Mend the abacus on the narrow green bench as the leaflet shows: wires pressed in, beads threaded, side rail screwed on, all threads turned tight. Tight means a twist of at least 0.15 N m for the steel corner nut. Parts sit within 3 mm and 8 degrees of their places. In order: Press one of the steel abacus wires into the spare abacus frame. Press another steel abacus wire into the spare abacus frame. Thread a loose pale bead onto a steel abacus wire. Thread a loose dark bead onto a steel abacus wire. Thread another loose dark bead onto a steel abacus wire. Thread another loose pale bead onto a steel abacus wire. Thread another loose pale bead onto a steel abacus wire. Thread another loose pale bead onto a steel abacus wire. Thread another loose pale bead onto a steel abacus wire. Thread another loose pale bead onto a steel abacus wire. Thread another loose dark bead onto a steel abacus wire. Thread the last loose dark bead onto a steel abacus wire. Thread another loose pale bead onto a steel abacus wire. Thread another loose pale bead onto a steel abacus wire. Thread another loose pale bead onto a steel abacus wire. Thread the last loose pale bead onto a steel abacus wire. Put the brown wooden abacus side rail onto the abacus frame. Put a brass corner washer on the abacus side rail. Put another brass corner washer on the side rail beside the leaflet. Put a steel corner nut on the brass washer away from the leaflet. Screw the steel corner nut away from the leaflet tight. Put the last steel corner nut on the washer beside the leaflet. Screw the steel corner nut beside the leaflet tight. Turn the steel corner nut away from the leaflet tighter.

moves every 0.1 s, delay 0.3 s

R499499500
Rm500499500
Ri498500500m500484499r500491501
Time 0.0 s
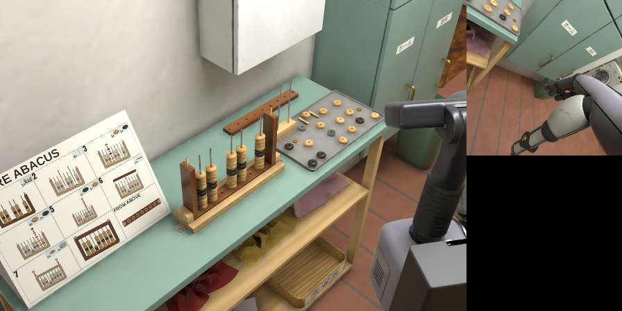C542 R679728533500600500483500599081t513490603i518589604m503590605r489590602e622671477

Ri496500500m500463488r500464495
Ri496500500m501452468r502446473
Ri497500500m502463463r502455456
Rm502483472r502479460
Rr501496477
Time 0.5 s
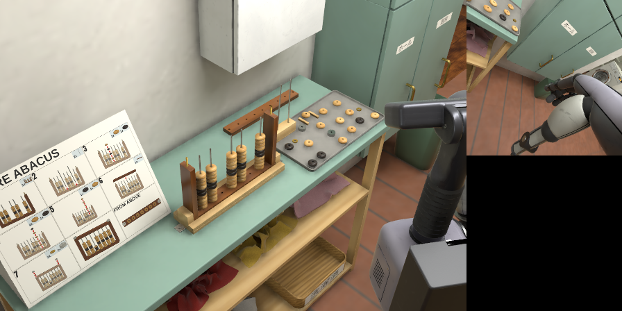C542 R679728533500600500483500599069t513490603i514589604m504554594r489555597e622671477

Rm500498494
Rt500501500m500500496r500500497
R499498499t500508501i499492501
R499497499t500511498i500489497
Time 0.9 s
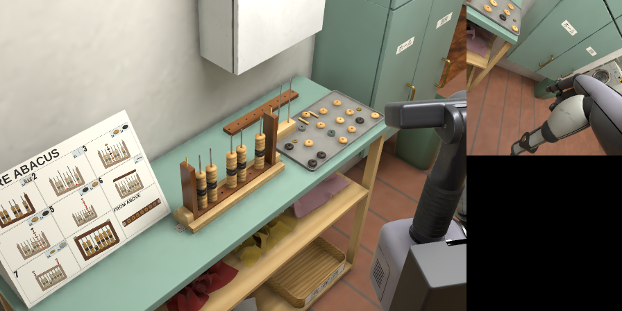C542 R679728533500600500483500599061t513489603i513589604m505537566r492533557e622671477

Rt500514492i500487493
Rt500513487i500488487
Rt500510488i500490489
Rt500511493i500490494
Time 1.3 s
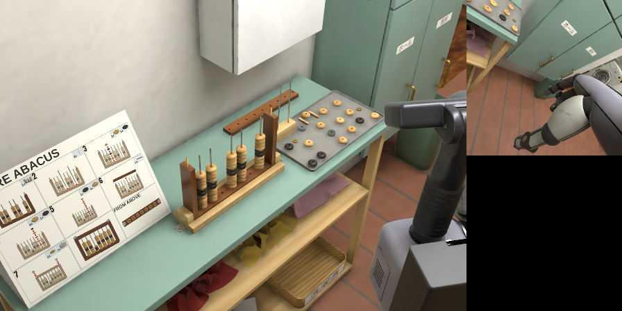C542 R679728533500600500483500599043t513501602i513577602m505537563r491534556e622671476

Rt500510497i501490498
Rt501513499i501488500
Ri501489500
Ri501495500
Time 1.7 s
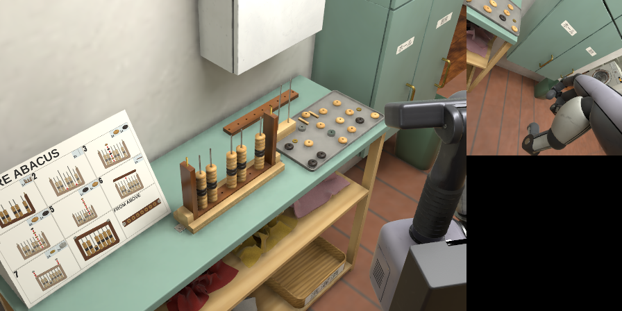C542 R679728533500600500483500599023t513514591i513564592m505537563r491534556e622671476

R498498499t501503500i501497500
Rt500500501i500498499
Rt500499499i501492497m500500498r500500499
Rt500499500i500499500m500500499r501500500
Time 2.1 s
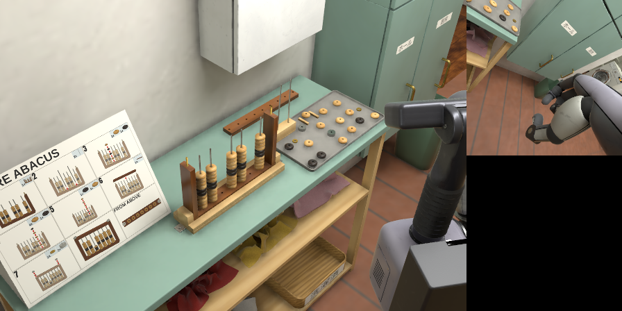C542 R679728533500600500483500599009t514524590i515554592m505537563r491534556e622671476

Rt501504498i501496499r500500499
Rt501512495i501492496m500500498r500500498
Rt500502500i499502501m500500501r500500501
R499500501501499499500i499505502r500500501
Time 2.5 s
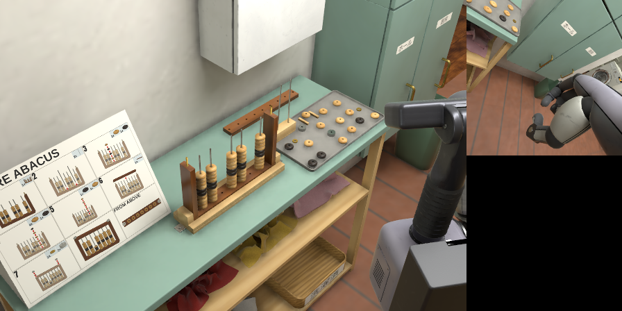C542 R679728533500600500483500599007t514524590i515551591m505537562r492534555e622671476

R498502503502498498500
R497505507503496496500
R495509511504493494500e502498498
R494513516506491492500e504497497
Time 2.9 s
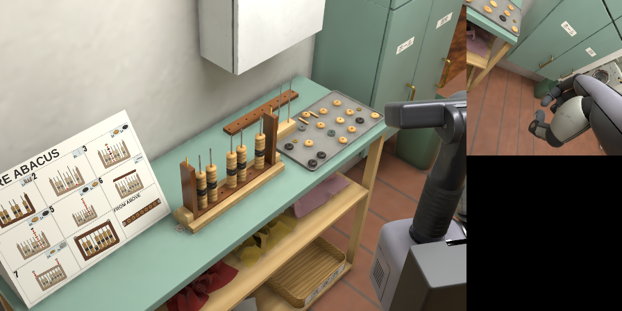C542 R679728533501600501482499598005t514527590i515552592m505537562r492534555e622671476

R492516519507489489500e505497496
R489518522509487487500e504497496
R485521525509485484500e505497496
R481524527509484482500e507496496
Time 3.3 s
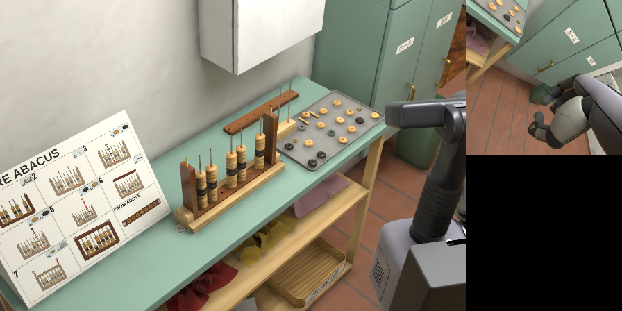C542 R677733540511599509470495595006t514526590i515553592m505537562r492534555e623670476

R476526528508483480500e509496496
R471526528506483479500e511495496
R464525527505482478500e513496496
R458521526504481477500e516495496
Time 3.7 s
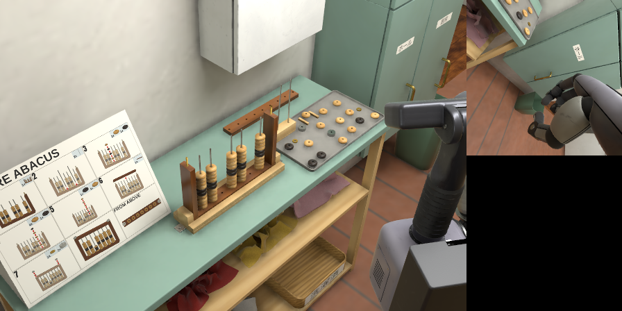C542 R672741549527594521453494588006t514526590i515553592m505537562r492534555e625669474

R451516524504480477500e519496496
R444508522504479477500e521496496
R439502517504479478500e523497497
R435496511503480480500e526497498
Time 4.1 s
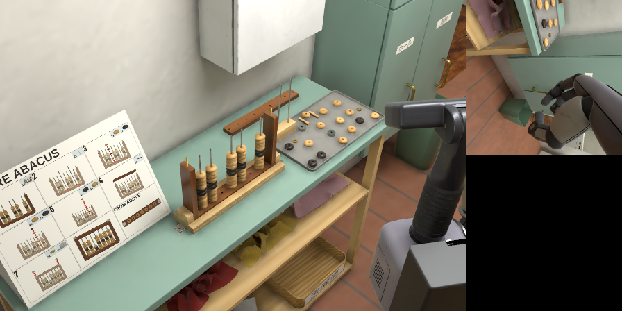C542 R657749560547580536431508572006t514526590i515553592m505537562r492534555e630667473

R434493502501483484500e531499501
R436494493498488491500e539504505
R442499485495494501500e549511512
R454504479492502511500e557520517
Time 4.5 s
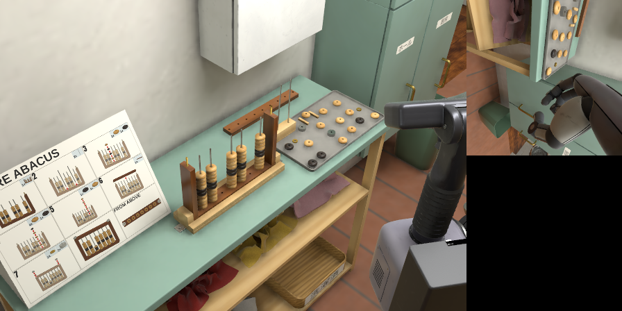C542 R637748564554568549421522557006t514526590i515553592m505537562r492534555e639667473

R468505478490509518500e561527519
R481503480490514522500e560533518
R491499483491517524500e558538514
R499494486492519524500e554541510
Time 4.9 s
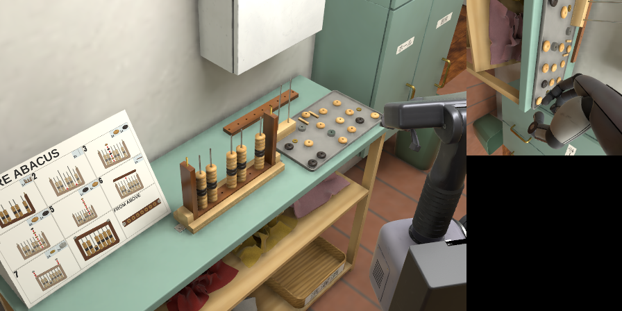C542 R619749558548576543419520555006t514526590i515553592m505537562r492534555e657672477

R506491489493520522500e550543505
R513488492494521521500e545543501
R520487494495522519500e541542496
R525486495495522518500e536539492
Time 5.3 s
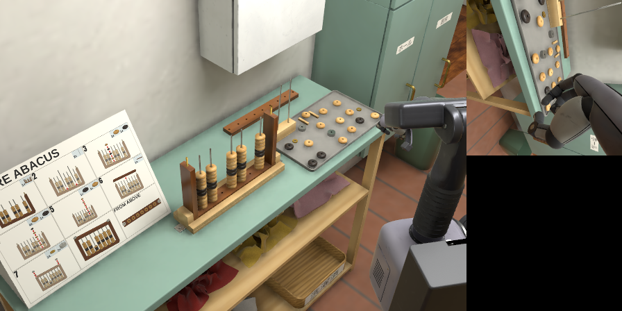C542 R617748552531591526429504571006t514526590i515553592m505537562r492534555e677686481

R528487495496522516500e531537490
R529488496497521514500e526534489
R529490496497519512500e522531488
R528492496498517510500e518527488
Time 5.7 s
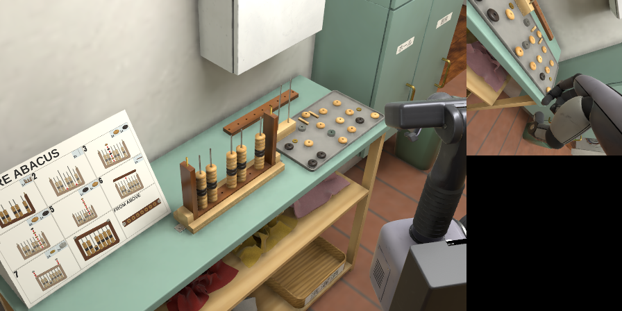C542 R625744550514598514451495587006t514526590i515553592m505537562r492534555e691700479

R526494496498515509500e515523488
R522495496498513507500e511518490
R517496497499510505500
R511497498499507503500
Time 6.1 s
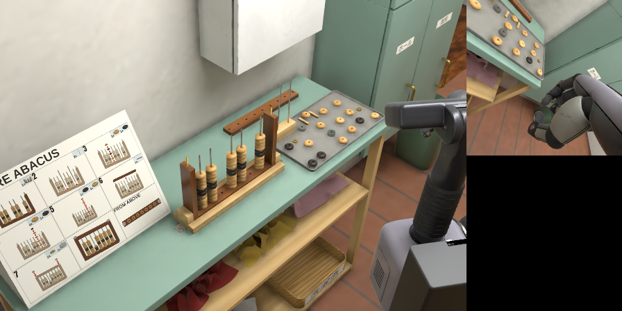C542 R636741548502600509475492596006t514526590i515553592m505537562r492534555e698711474

hold
R502499499
hold
hold
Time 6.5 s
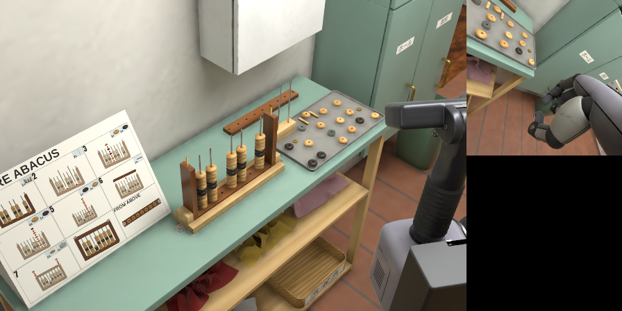C542 R640740548499600508483492598006t514526590i515553592m505537562r492534555e700714472

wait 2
R499496500e500497501
R499490500e500491501
R499482500e500483500
R498475499e500478500
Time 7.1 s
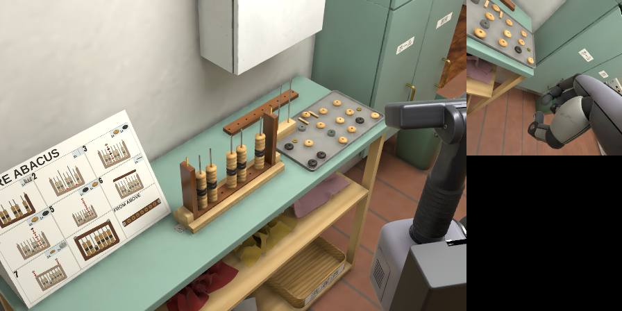C542 R640740548499600508483492598006t514526590i515553592m505537562r492534555e700714472

R499469499e499474500
R499471500e500475500
R499473500e500475500
R499475500e500475500
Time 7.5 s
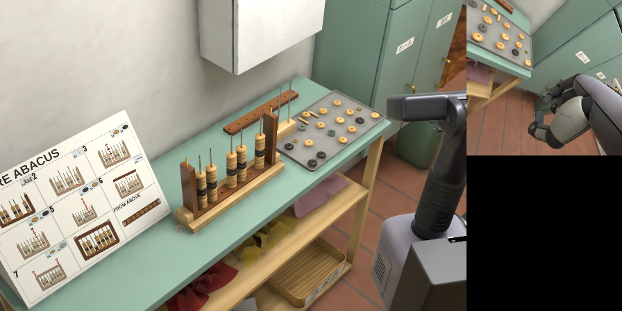C542 R640732548499600508483492598006t514526590i515553592m505537562r492534555e700707472

R499474500e500475500
R499475499e500476499
R499478499e501479499
R499477499e501478500
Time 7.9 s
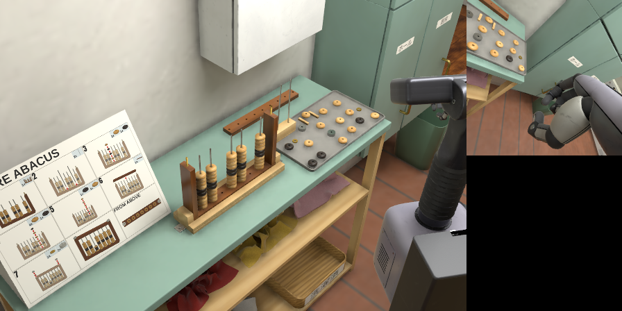C542 R640724548499600508483492598006t514526590i515553592m505537562r492534555e700698472

R499475500e501476500
R499473500e500474500
R499475500e500475499
R499477500e500478499
